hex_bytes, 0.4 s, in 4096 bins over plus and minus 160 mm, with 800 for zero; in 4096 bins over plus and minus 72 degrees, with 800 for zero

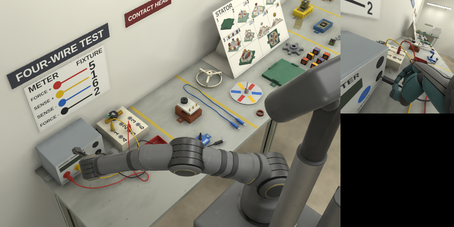R -226 1097 823, -33 88 35, 73 1 68, 0, tips 14 31 90, 16 46 92, 6 37 57. Base. Camera 1130, 0 72 69, 100 1 0

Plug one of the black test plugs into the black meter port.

85B7E8821800800800FFF81A8837B181A78C7A28007FD7EA800800800
